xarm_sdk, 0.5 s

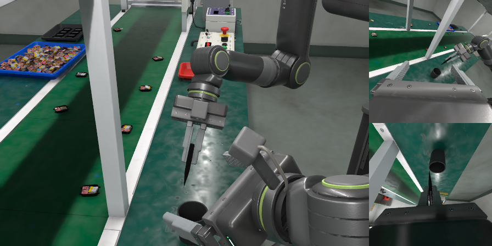R 479 -160 943, 54 35 -76, -67 72 -15, 9. L 624 47 1077, -2 -90 -44, -95 -12 29, 110. Camera 880 325 1400, -54 -67 -51, -78 62 0
right.set_servo_cartesian([478.6, -160.1, 943.0, -168.8, 38.9, -129.8])
right.set_gripper_position(72)
left.set_servo_cartesian([624.4, 47.1, 1076.9, 146.1, -58.4, -53.1])
left.set_gripper_position(850)

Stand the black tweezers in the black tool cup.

right.set_servo_cartesian([507.2, -116.5, 932.5, -179.8, 39.0, -135.2])
right.set_gripper_position(48)
left.set_servo_cartesian([624.9, 47.3, 1076.6, 146.1, -58.4, -53.2])
